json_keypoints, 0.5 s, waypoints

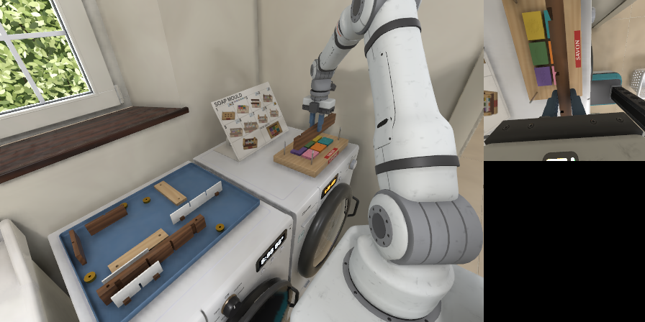R 461 -433 1028, -1 1 -100, -100 -2 1, 22. Base. Camera 78 351 1424, 61 -57 -54, -71 -70 -7
{"arm": {"points": [462.6, -434.8, 1148.0, 482.3, -433.0, 1027.8, 440.7, -433.9, 1028.2]}, "base": [0.0, 0.0, 0.000]}

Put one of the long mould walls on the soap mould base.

{"arm": {"points": [439.1, -504.1, 1125.9, 447.6, -503.7, 1005.8, 427.6, -504.1, 1006.1]}}
